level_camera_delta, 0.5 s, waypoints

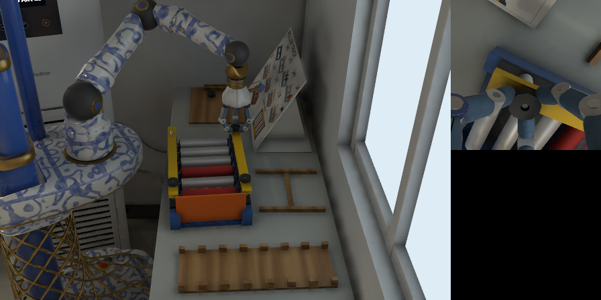R 37 954 1507, 0 100 1, 2 1 -100, 24, tips 0 -20 145, 18 9 145, -17 10 145. Base. Camera 1071, 0 57 82, 100 0 0

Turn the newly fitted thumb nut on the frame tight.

R500500499500551501486t500521489i472487482m527484482 B500500500
